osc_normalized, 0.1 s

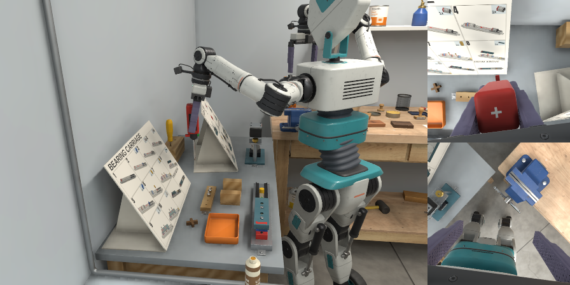R 302 -37 387, 0 0 -100, 0 -100 0, 128. L 133 623 248, 9 18 -98, 90 -44 0, 42. Base. Camera -956 1105 623, 83 -44 -34, -47 -88 -2

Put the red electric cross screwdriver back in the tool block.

[0.000, 0.000, 0.000, 0.000, 0.000, 0.000, -1.00, 0.135, -0.022, 0.057, 0.000, -0.002, -0.018, 0.50, 0.000, 0.000, 0.000]
